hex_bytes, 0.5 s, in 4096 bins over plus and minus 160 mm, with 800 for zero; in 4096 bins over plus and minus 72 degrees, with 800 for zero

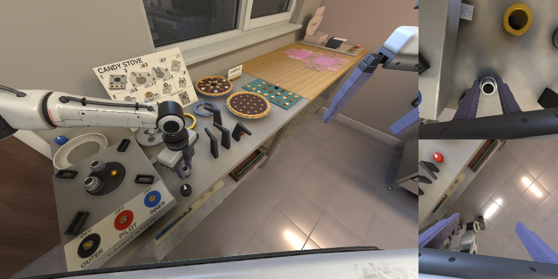R 349 214 238, 0 100 0, 96 0 -27, 128. L -90 473 253, 0 100 0, 47 0 88, 36. Base. Camera 496, 0 76 65, 100 0 0

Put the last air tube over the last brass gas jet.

8008008008008008000008617B65907FE8007A1FFF800800800
